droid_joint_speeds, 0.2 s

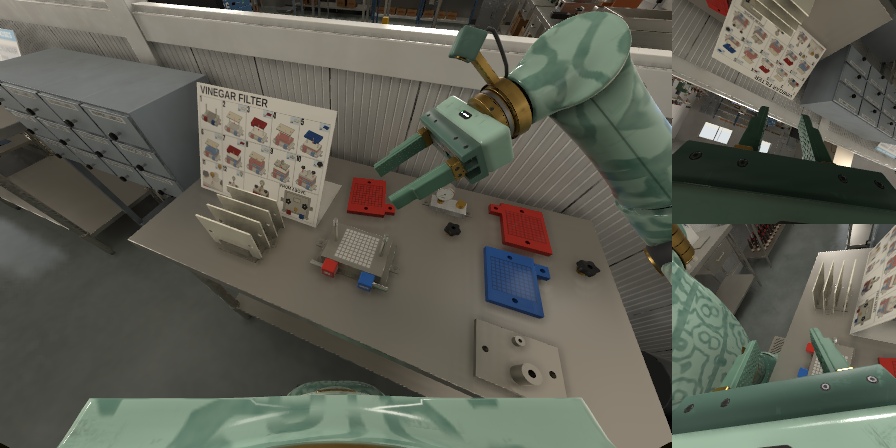R joints 71 46 -44 119 -90 90 -51, 377 -77 305, -18 80 -58, 98 13 -13, 66. L joints 83 116 -26 139 -90 77 18, 329 359 441, 81 -15 -57, 6 98 -17, 40. Torso joints 331. Base. Head 0 52. Camera 143 0 510, 61 0 -79, 0 -100 0

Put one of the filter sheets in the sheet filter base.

[0.57, -0.03, -0.38, 0.23, -0.64, 0.32, 1.83, 0.42, 0.18, -0.39, -0.74, -0.62, 0.68, -0.22, -1.82, 0.78, 0.000, 0.000, 0.000, 0.00, 0.00, 0.00]
